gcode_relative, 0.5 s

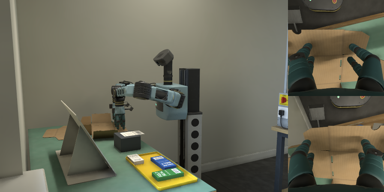R 405 -97 39, 0 -9 -100, 0 100 -9, 112, tips 19 -66 131, 19 66 131, -19 66 131, -19 -66 131. L 405 87 39, 0 9 -100, 0 100 9, 84, tips 19 37 131, 19 -63 132, -19 -65 132, -19 37 131. Base. Camera 590 1737 456, -20 -97 -13, -98 21 -1

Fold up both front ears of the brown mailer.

T1 G91 G1 X0.5 Y-103.8 Z4.1 A-2.5 B0.0 C0.3 S111.7
T2 G91 G1 X-4.6 Y101.1 Z0.7 A0.4 B0.1 C0.5 S99.8
T2 M100 (thumb) 0.0 10.5 0.0
T2 M100 (index) 0.0 2.7 -0.4
T2 M100 (middle) 0.0 3.7 -0.4
T2 M100 (ring) 0.0 10.6 0.0
